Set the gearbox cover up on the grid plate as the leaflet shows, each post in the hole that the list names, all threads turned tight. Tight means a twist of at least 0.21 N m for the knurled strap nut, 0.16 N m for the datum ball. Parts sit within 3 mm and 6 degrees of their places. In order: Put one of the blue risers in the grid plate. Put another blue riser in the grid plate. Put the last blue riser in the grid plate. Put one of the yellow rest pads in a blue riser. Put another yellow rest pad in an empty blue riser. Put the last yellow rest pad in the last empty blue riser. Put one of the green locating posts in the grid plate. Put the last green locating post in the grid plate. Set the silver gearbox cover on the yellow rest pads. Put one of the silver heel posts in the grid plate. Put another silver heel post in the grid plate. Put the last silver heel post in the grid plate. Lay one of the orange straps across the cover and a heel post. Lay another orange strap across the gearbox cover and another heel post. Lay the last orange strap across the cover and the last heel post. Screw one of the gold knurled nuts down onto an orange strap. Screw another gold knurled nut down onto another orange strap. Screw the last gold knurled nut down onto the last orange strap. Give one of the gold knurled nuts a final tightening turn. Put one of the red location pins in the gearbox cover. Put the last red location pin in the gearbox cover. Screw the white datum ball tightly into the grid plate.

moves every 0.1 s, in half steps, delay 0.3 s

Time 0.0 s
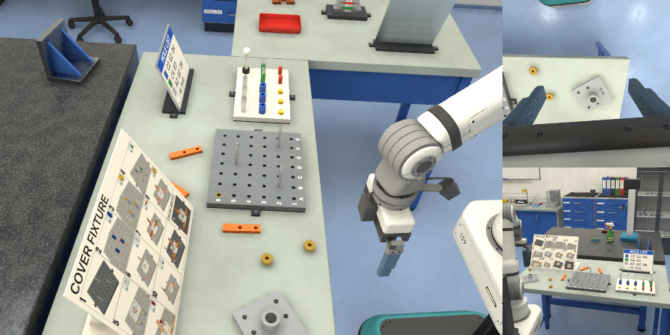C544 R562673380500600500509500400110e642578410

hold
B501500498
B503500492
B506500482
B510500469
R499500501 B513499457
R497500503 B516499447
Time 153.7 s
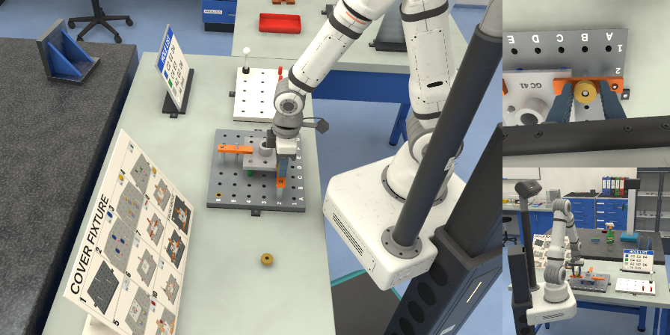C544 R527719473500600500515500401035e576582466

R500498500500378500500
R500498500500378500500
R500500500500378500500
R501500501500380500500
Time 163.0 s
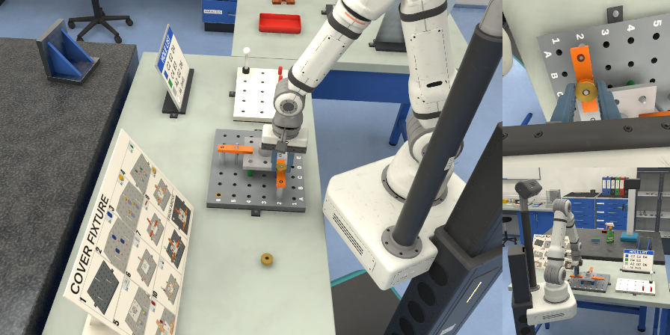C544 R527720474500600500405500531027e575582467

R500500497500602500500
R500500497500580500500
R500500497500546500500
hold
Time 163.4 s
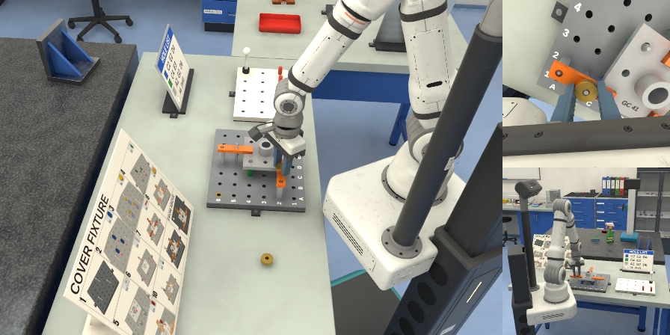C544 R528720473500600500463500593027e575582467

R499500499500502500500
hold
R499500499500500500510
R499500499500498500508
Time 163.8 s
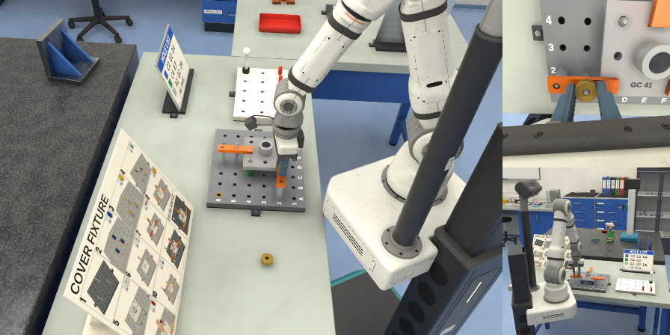C544 R528720473500600500491500600027e575582467

R499500499500490500500
R499500499500468500500
R500498500500444500500
R500498500500418500500
R500500500500396500500
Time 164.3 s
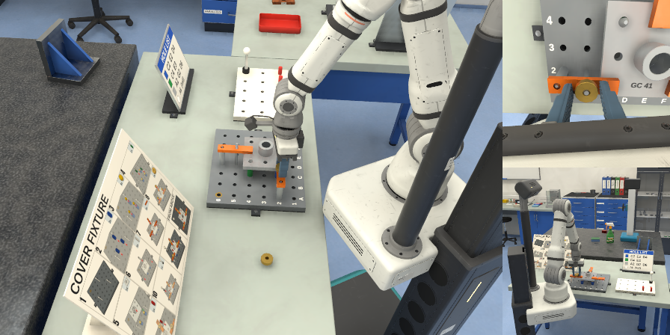C544 R527720473500600500489500599035e575582467

R500500500499386501500
R500500500500384500500
R500500500500384500500
R501500499500384500500
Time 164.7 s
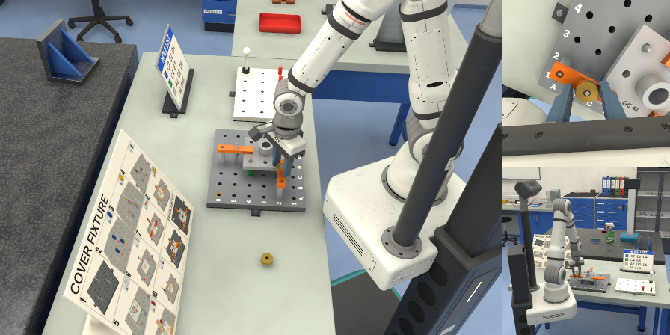C544 R527720473500600500429500570035e575582467

R500500500500386500500
R500500500500384500500
R500500500500384500500
R500500500500384500500
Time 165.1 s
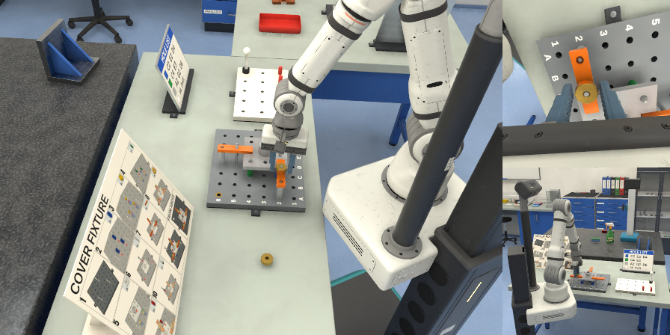C544 R527720473500600500400500493035e575582467

R500498500500384500500
R500500500501384499500
R500500500501384499500
R500500500500384500500
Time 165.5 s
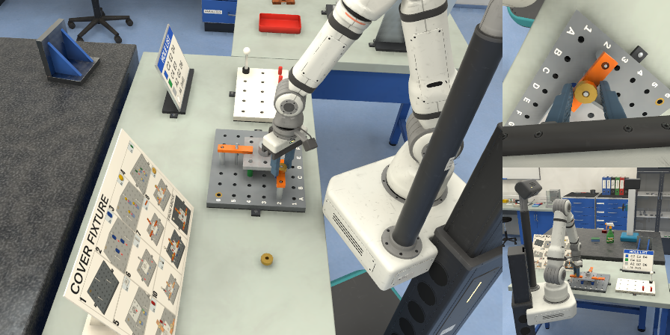C544 R527720473500600500440500420035e575582467

R500498500500386500500
R501500501500388500500
R500500500500404500500
R500500500500426500480
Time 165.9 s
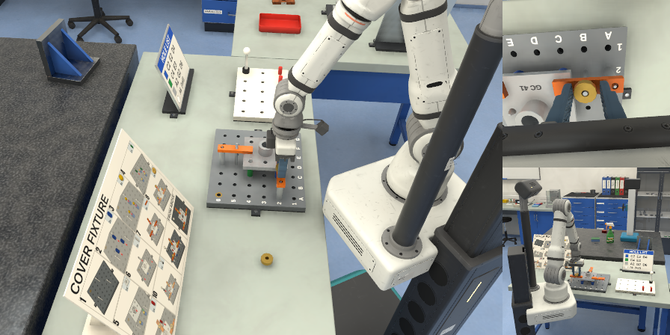C544 R527720473500600500511500401035e575582467

R500500500500460500500
R501500499500492500500
R500500500500528500500
R500500500500558500500
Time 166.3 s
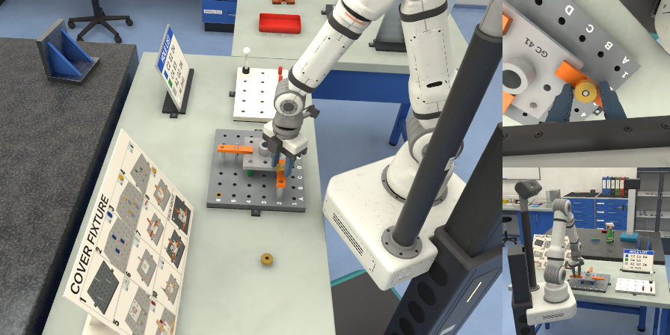C544 R527720473500600500575500434035e575582467

R500500500500586500500
R500500500500608500500
R504500499500618500500
R504500499499620499500
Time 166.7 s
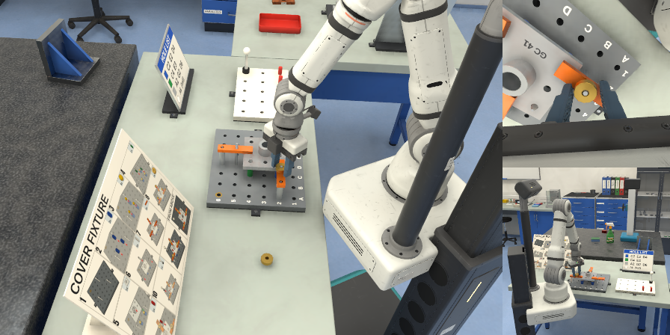C544 R527720473500600500554500416030e575582467

R503500497499620499500
R503500497500622500500
R503500497500622500500
R503500497500618500500
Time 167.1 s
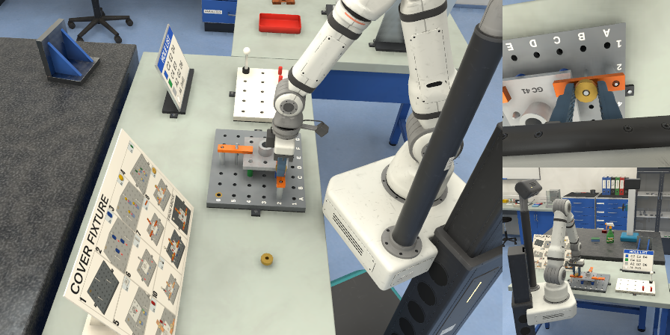C544 R527720473500600500482500402029e575582467

R503500497499600499500
R502500496497582500500
R502500496500566500500
R502500496500558500500
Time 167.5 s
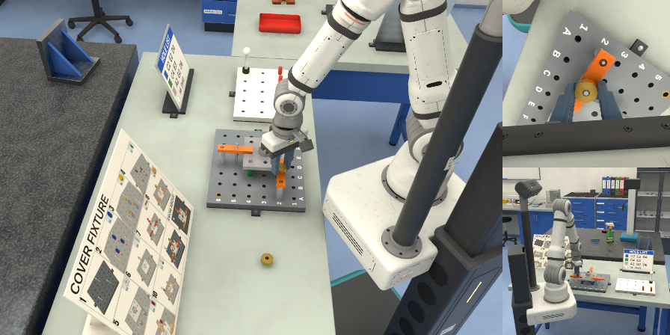C544 R527720473500600501413500451029e575582467

R502500496500554500500
R502500496499554501500
R502500496499554501500
R502500496499554501500
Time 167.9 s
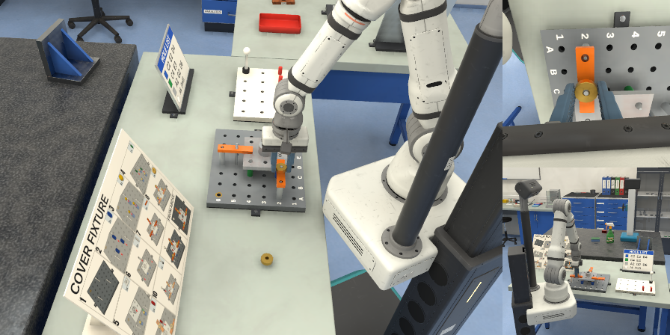C544 R527720473500600501400500507029e575582467

R502500496500554500500
R500500497500550500500
R500500497500532500500
hold
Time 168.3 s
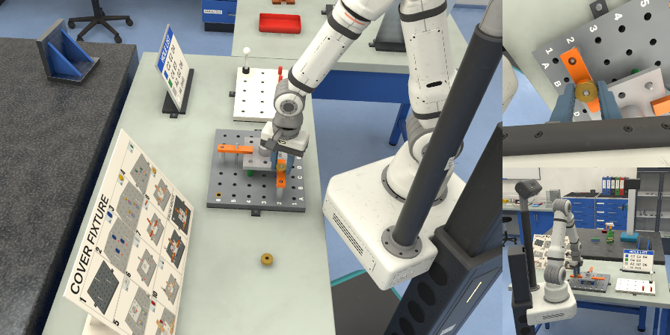C544 R527720473500600500411500545029e575582467

hold
hold
R500500500
hold
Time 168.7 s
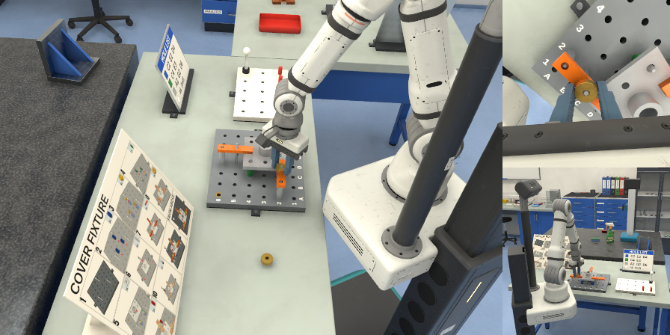C544 R527720473500600500421500561029e575582467

hold
hold
R500500500500500500510
R500500500500500500509
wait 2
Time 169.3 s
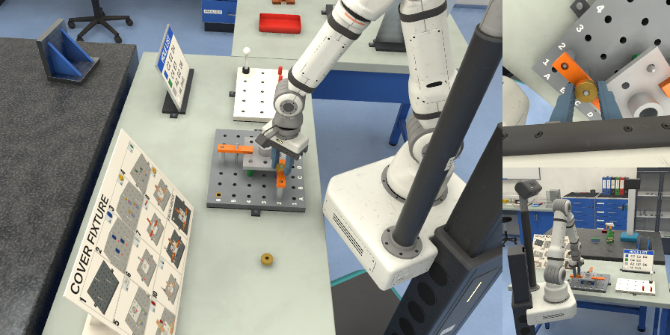C544 R527720473500600500421500561029e575582467

R500492497
R500476497500498500500
R498464486499488501500
R496468463500462500500
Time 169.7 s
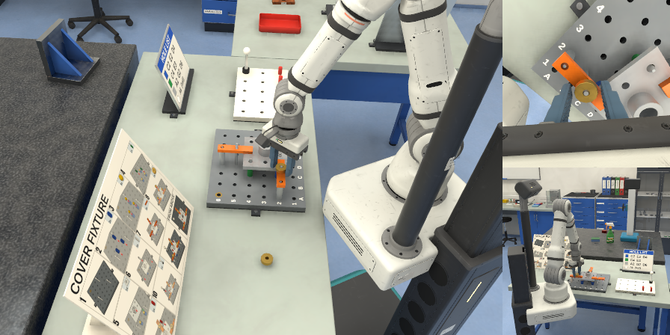C544 R527719473500600500421500562038e576582467

R491480437500436500500
R486496417500416500500
R485508410499406499509
R487516406499402499500
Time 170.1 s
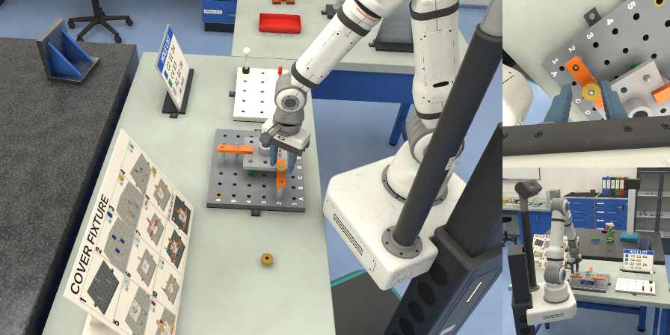C544 R526713466500600500408500539038e581580463

R487522406500402500500
R487526406499400501500
R487532406499400499500
R484536406499402499500
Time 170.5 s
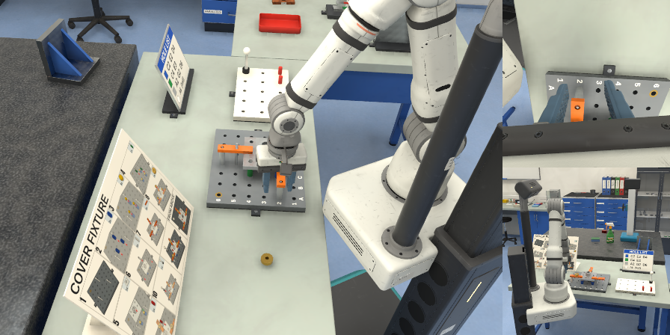C544 R523716446500600501405500470047e576582455

R486540409499406499500
R489542418499414501500
R490544433499430501500
R493542457497454500500
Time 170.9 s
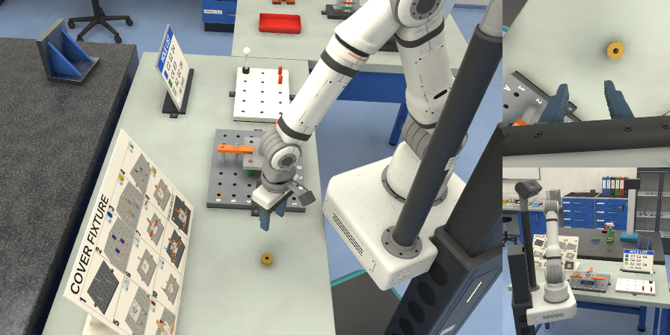C544 R520723426501600501449501414047e567587444

R497534479499476499500
R499522493500490500500
R500512497
hold
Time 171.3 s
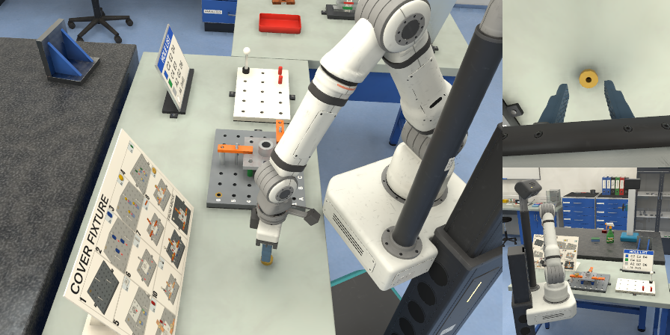C544 R519732416500600500484500401047e560593437

hold
hold
R500512500500502500500
R499524501
R499528501500502500500
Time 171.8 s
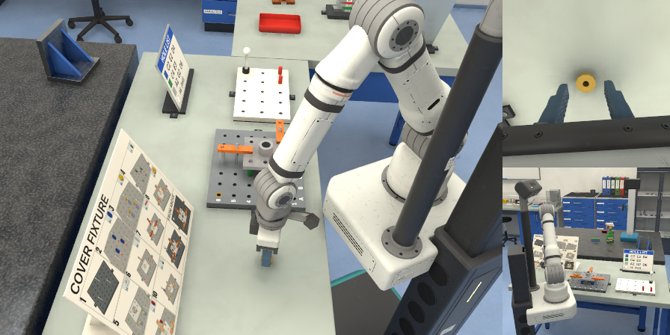C544 R519734416500600500485500401047e559594436

R500524500
R503516500
R500510500
hold
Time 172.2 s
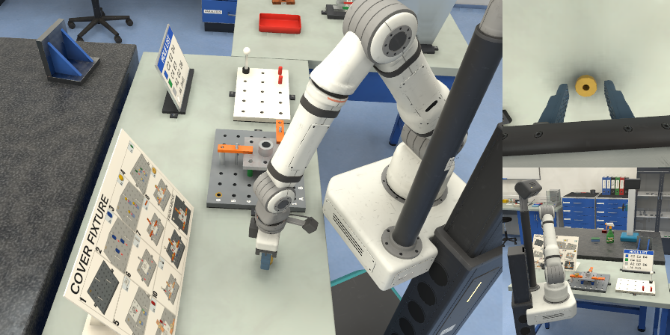C544 R518738416500600500484500401047e555597434

hold
R500500500500500500472
hold
hold
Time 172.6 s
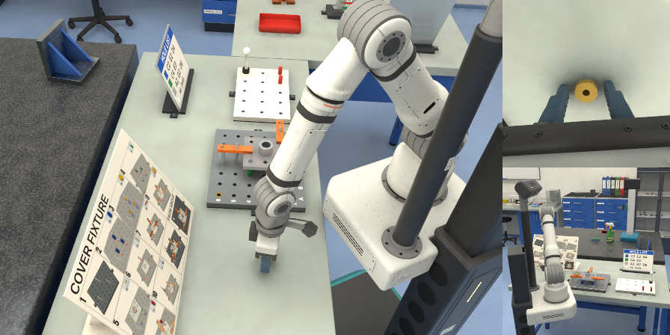C544 R518740416500600500484500401047e554598434

hold
hold
hold
hold
hold
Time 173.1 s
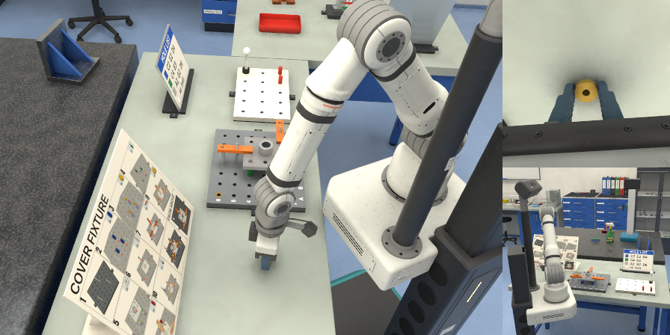C544 R518740416500600500484500401030e554598434

R500480506500494500500
R497458517500484500500
R488444546500454500500
R479442577500422500500
R472446594500404500500
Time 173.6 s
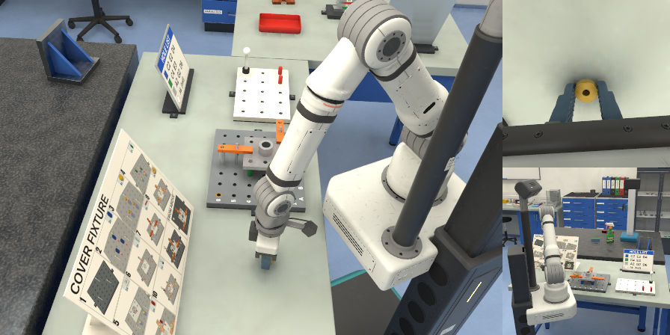C544 R518739416500600500486500401029e555597434

R472452599500396500500
R474458601501394499500
R472462602503394500500
R472464602501394501500
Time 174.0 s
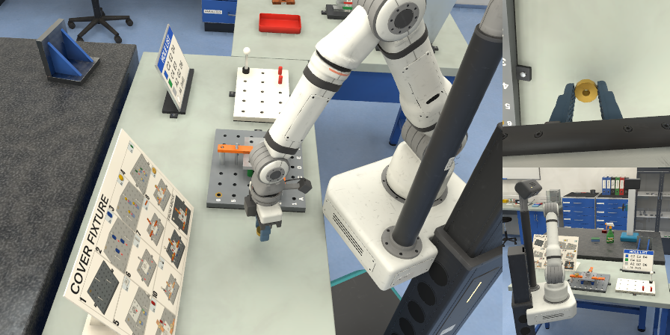C544 R514726433500600499543499410029e563588449

R472466602501394501500
R472470602503394500500
R469472602503394500500
R471476601500394500500
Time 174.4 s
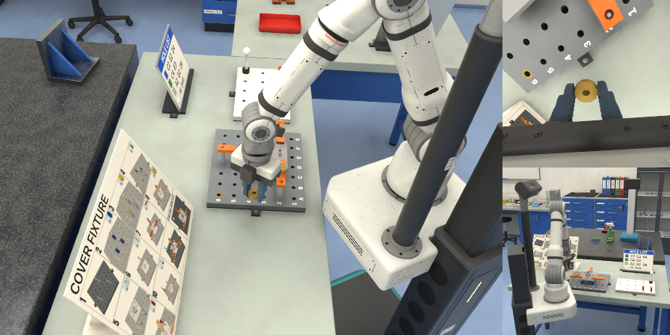C544 R509719452500600499590500457029e565586457

R472480599500394500500
R474486595501400501500
R476494585501410501500
R482506563501434499500
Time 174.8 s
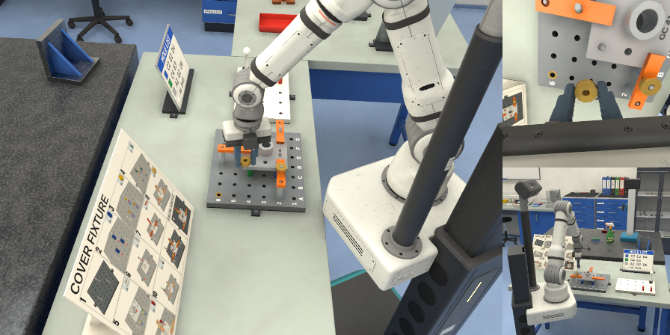C544 R503713473500600499594500533029e566586467

R489516541501456499500
R495518518501478501500
R498512507
hold
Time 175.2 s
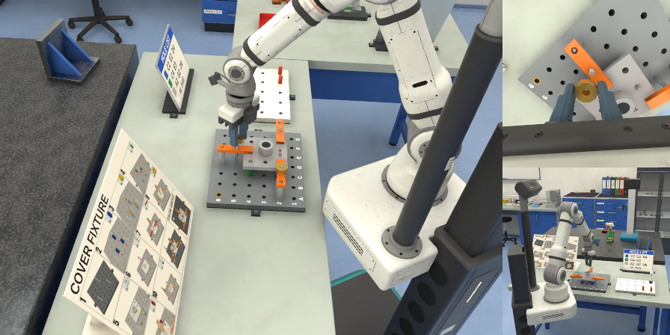C544 R498711491500600499556500583029e563588474

hold
R500500497
hold
R500500500
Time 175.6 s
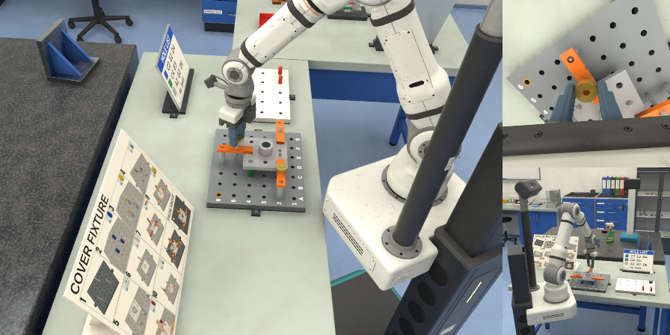C544 R498714494500600500548500588029e561590476

hold
hold
R501504499
R501508499
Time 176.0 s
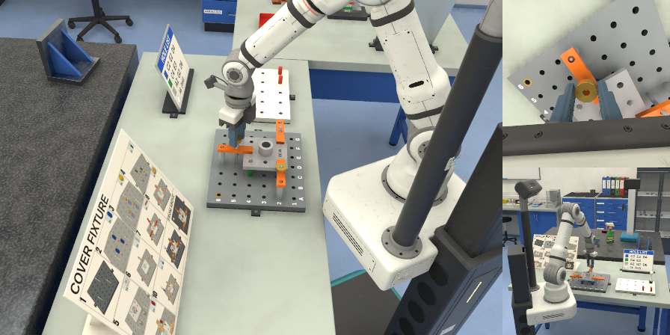C544 R498714494500600500548500588029e561590476

R500510500
R500510500
R501510501
R500510500
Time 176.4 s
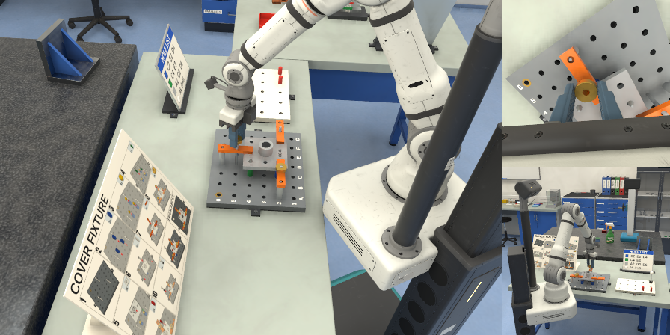C544 R498716494500600500548500588029e560590476

R500510500
hold
hold
R500500500500504500500
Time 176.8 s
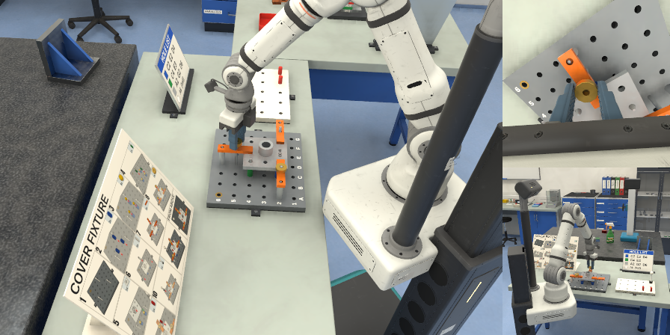C544 R498718494500600500548500588029e558591477

R500500500500528500500
R500500500500560500500
R500500500500590500500
R500500500500608500500
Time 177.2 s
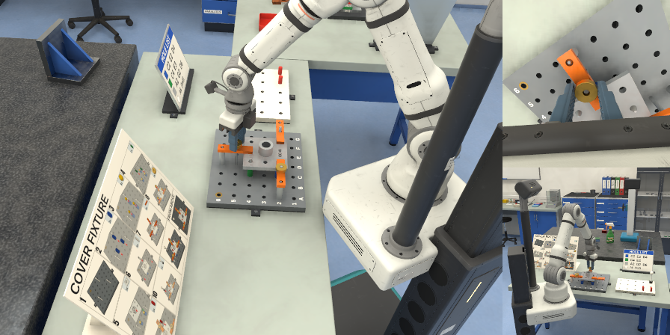C544 R498718494500600500551500586029e558591477

R500500500500618500500
R500500500500620500500
R500500500500620500500
R500500500500620500500
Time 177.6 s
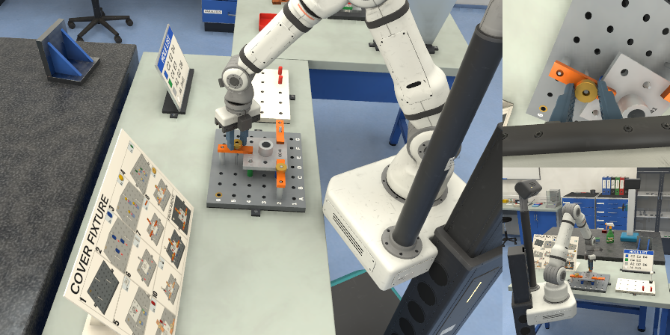C544 R498719494500600500594500534029e558591477

R500500500500620500500
R500500500500620500500
R501500501500620500500
R501500501500620500500
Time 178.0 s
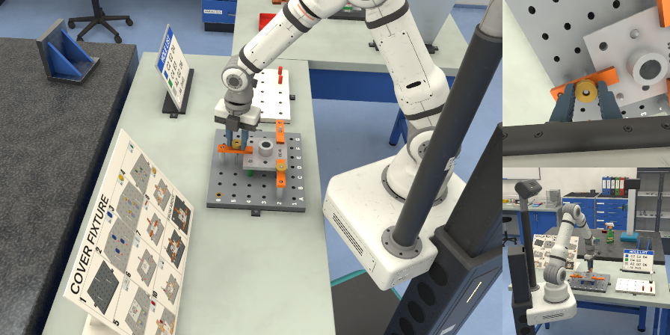C544 R498719494500600500586500449029e558592477

R501500501500620500500
R501500501500620500500
R501500501500620500500
R501500501500620500500
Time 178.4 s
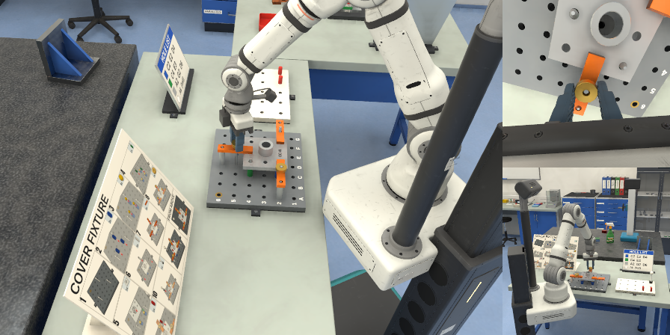C544 R498719494500600500526500403029e558592477

R501500501500620500500
R501500501500620500500
R501500501500620500500
R501500501500620500500
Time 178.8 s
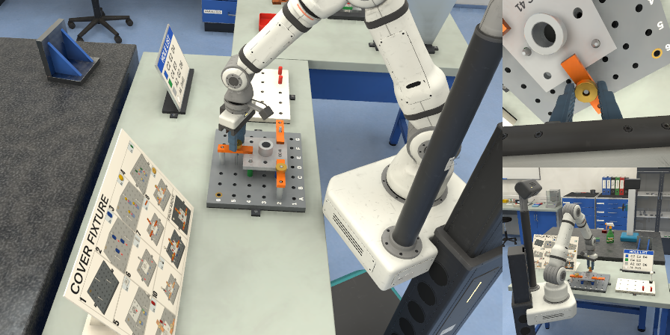C544 R498719494500600500433500426029e558592477

R501500501500620500500
R501500501500620500500
R501500501500620500500
R500500500501620499500
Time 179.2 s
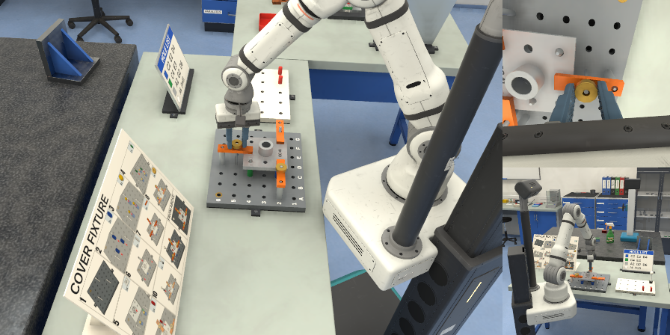C544 R498719494500600500400500493029e558592477

R500500500501620499500
R500500500500616500500
R500500500500600500500
R500500500500578500500
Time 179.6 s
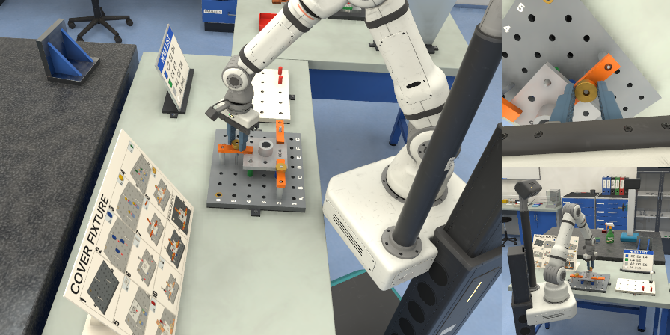C544 R498719494500600500432500573029e558592477

R500500500500544500500
R500500500500516500500
hold
hold
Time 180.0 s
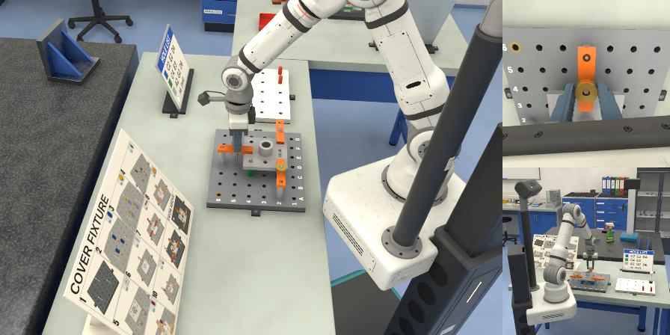C544 R498719494500600500498500600029e558592477

R500500500500498500510
R500500500500492500506
R500500500500468500500
R500500500500440500500
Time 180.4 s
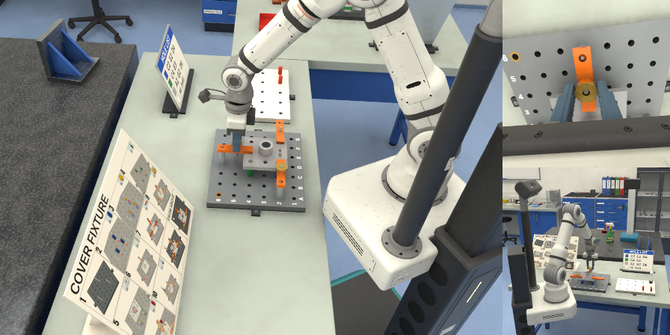C544 R498719494500600500505500600029e558592477

R500500500500412500500
R500500500500390500500
R500500500500380500500
R500500500500378500500
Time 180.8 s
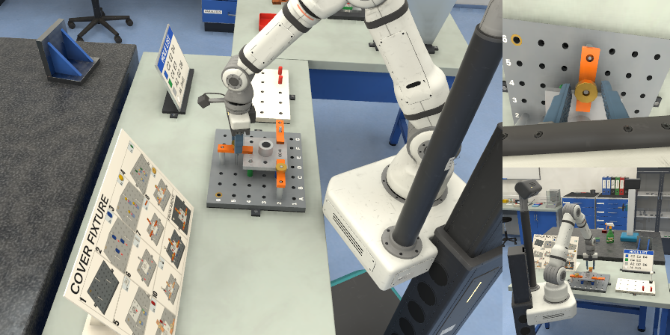C544 R498719494500600500474500597039e558592477

R500498500500378500500
R500498500500378500500
R500500500500378500500
R500500500500378500500
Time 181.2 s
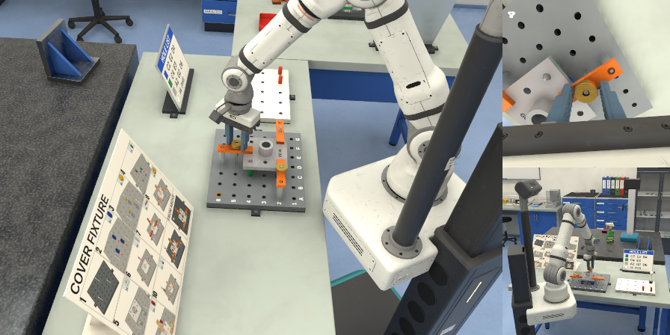C544 R498719494500600500409500542035e558592477

R500500500499378499500
R501500501499378499500
R500500500500378500500
R500500500500378500500
